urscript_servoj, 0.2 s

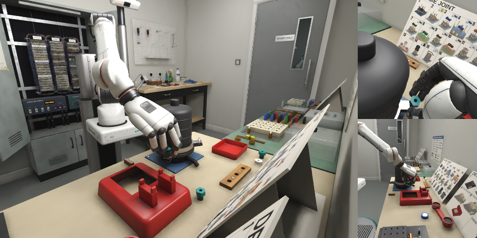R joints 18 20 103 35 50 -74, 658 -35 88, -9 26 -96, 96 28 -2, 23, tips 21 45 176, 34 88 178, 9 90 178, -14 57 92, -30 55 83. Torso joints 465. Base. Camera 1123 -361 361, -74 61 -29, 63 77 1
servoj([0.3088, 0.3443, 1.7975, 0.6149, 0.8789, -1.2881])
rq_move(213)
set_thumb([0.021, 0.045, 0.176])
set_index([0.034, 0.088, 0.178])
set_middle([0.009, 0.090, 0.178])
set_ring([-0.014, 0.057, 0.092])
set_little([-0.030, 0.055, 0.083])
set_torso([0.465])
set_base([0.000, 0.000, 0.0000])

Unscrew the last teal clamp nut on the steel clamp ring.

servoj([0.2625, 0.2447, 1.9347, 0.6699, 0.6075, -0.9796])
rq_move(224)
set_thumb([0.021, 0.048, 0.176])
set_index([0.034, 0.087, 0.178])
set_middle([0.009, 0.087, 0.178])
set_ring([-0.014, 0.057, 0.094])
set_little([-0.030, 0.055, 0.084])
set_base([0.000, 0.000, -0.0001])
